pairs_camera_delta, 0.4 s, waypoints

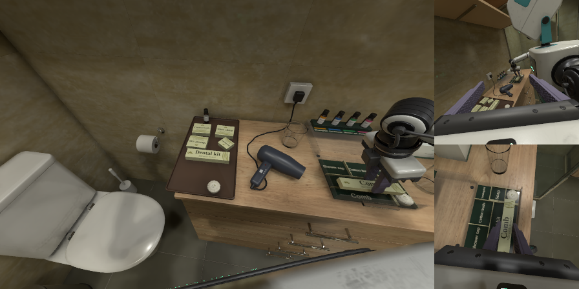R 479 118 454, 41 66 63, -13 73 -67, 32. L -282 31 115, 94 -21 28, 34 75 -56, 128. Base. Camera 489, 0 -67 -74

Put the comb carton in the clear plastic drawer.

R: position x=-2 y=+13 z=+11 rotation rx=+0.0 ry=+0.6 rz=+0.2 grip=-2
